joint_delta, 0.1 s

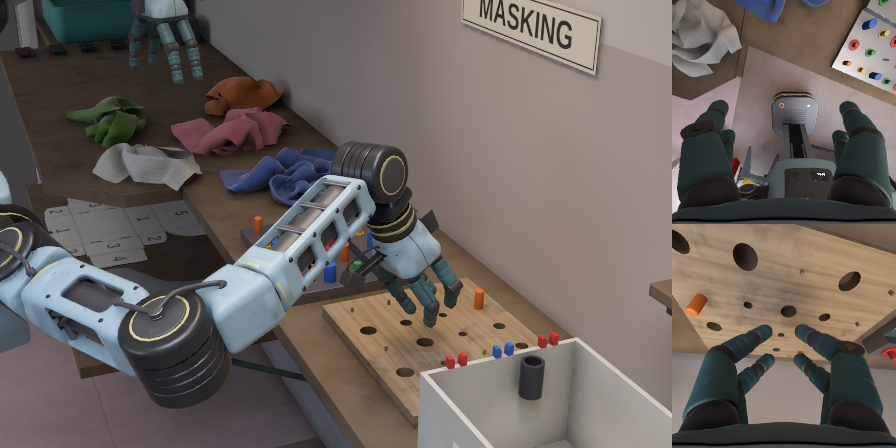R joints 127 91 -106 100 -94 86 106, 477 -502 81, 44 -5 -90, 12 99 0, 22, tips 19 -20 131, 19 19 131, -19 19 131, -19 -19 131. L joints 148 5 -134 51 -27 107 -59, 486 103 271, 0 0 -100, 0 -100 0, 112, tips 19 66 131, 19 -66 131, -19 -66 131, -19 66 131. Torso joints 473. Base. Camera -342 -1242 667, 61 68 -40, 75 -67 0

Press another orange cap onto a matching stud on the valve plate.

R491522519418476508443499t500499500i500500500m500500500r500500500 B500500500
